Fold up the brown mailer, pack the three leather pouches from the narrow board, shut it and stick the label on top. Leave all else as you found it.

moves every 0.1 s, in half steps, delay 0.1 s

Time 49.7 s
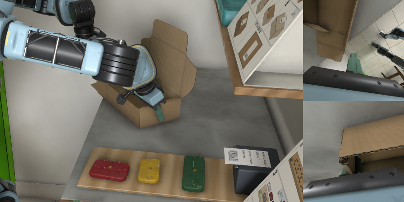C525 R511668572540589522448502585009e478590489 L448646615511599504419511442000e399602676

hold
hold
hold
hold
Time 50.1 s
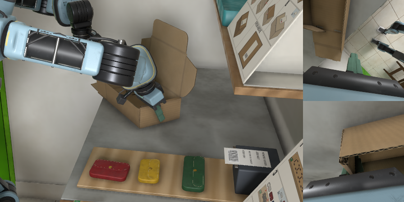C525 R511668572540589522448502585009e478590489 L445647614508600505415509449000e399602676

L504502500
hold
L503502501
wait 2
L500534504
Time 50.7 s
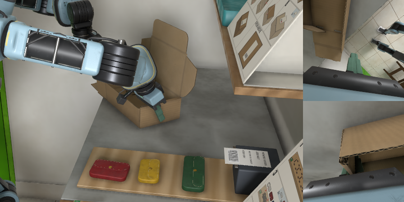C525 R511668572540589522448502585009e478590489 L445647614508600505415509449000e399602676

L499568507498498501500
L499580507e482528500
L504572509500498500500
L528546520
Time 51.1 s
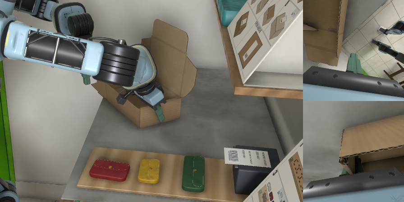C525 R511668572540589522448502585009e479590489 L445660616507600504415508448000e396606676

L551518531500498500524
L550504529
L537502515500500500540
L530500498500500500530
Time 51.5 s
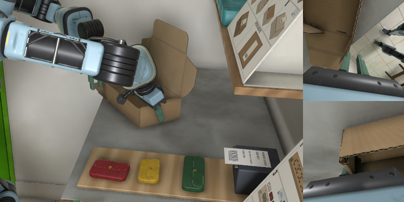C525 R511669572540589522448502586009e479590489 L453664621507600505416508447027e397607675

L531500482499500498535
L531500469
L530502461500500500503
L534502456
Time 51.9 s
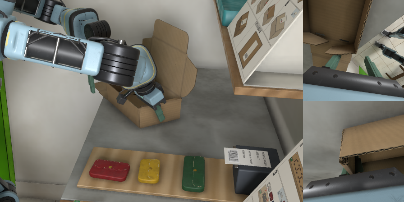C525 R511668572540589522449502586009e478591490 L460664616508600504416509447069e402608671

L537502457500500500470
L534500461
L526500463500500500461
L516500470
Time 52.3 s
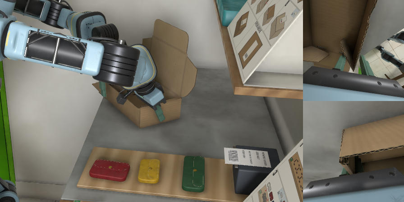C525 R511669572540589522449502586009e479591490 L467664607507600505416509447032e410609663

L508502476e516496483
L505502487
L502496495500502500508
L501470502
